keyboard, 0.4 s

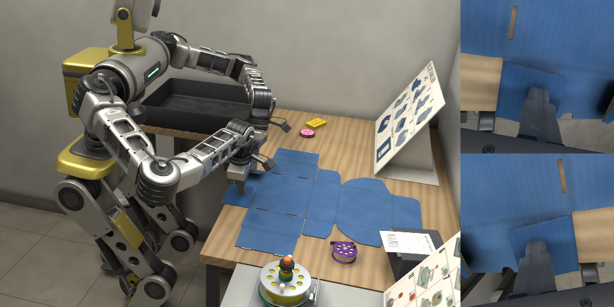R 53 742 1166, 7 97 24, -27 25 -93, 0. L 91 742 1296, -7 97 -25, -27 -26 -93, 0. Base. Camera 775, 1 47 88, 100 -3 0

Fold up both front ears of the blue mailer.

R> a1 r5 s1 L> r5
